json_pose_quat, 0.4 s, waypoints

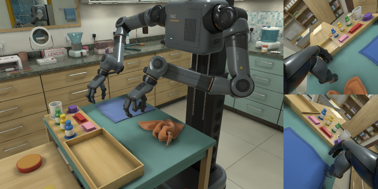R 494 -276 52, 1 0 -100, 99 14 1, 51, tips 17 13 124, 27 80 125, 6 80 125, -13 41 67. L 482 72 110, 0 -1 -100, -100 9 0, 50, tips 17 -14 124, 27 -80 125, 6 -80 124, -13 -40 67. Base. Camera 969 755 544, -56 -73 -39, -79 61 -2
{"right": {"position": [0.494, -0.276, 0.052], "rotation": [0.002, 0.655, 0.755, 0.002], "gripper": 0.051, "thumb": [0.017, 0.013, 0.124], "index": [0.027, 0.080, 0.125], "middle": [0.006, 0.080, 0.125], "ring": [-0.013, 0.041, 0.067]}, "left": {"position": [0.482, 0.072, 0.110], "rotation": [0.006, 0.673, -0.739, 0.004], "gripper": 0.050, "thumb": [0.017, -0.014, 0.124], "index": [0.027, -0.080, 0.125], "middle": [0.006, -0.080, 0.124], "ring": [-0.013, -0.040, 0.067]}, "base": [0.000, 0.000, 0.000]}

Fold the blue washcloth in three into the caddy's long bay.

{"right": {"rotation": [0.000, 0.655, 0.756, 0.001], "index": [0.026, 0.081, 0.125], "middle": [0.006, 0.081, 0.125]}, "left": {"position": [0.491, -0.083, 0.060], "rotation": [0.007, 0.638, -0.770, 0.007], "thumb": [0.017, -0.013, 0.124], "middle": [0.006, -0.081, 0.124]}}
